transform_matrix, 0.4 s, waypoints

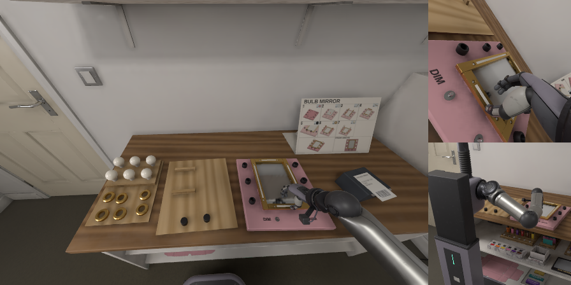R 367 -304 60, 0 3 -100, 98 19 1, 34, tips 12 16 104, 20 62 105, 5 62 105, -8 34 54. Base. Head -3 43. Camera 132 -6 600, 73 -4 -68, -5 -100 0
matrix: -0.190 0.982 0.001 0.367 0.981 0.190 0.026 -0.304 0.025 0.006 -1.000 0.060; gripper: 0.034; thumb: 0.012 0.016 0.104; index: 0.020 0.062 0.105; middle: 0.005 0.062 0.105; ring: -0.008 0.034 0.054
base: 0.000 0.000 0.000
head: -0.050 0.749

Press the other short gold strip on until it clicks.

matrix: -0.371 0.929 -0.004 0.378 0.929 0.371 0.002 -0.289 0.003 -0.003 -1.000 0.055; thumb: 0.013 0.016 0.104; index: 0.020 0.063 0.105; middle: 0.004 0.062 0.105; ring: -0.008 0.034 0.055
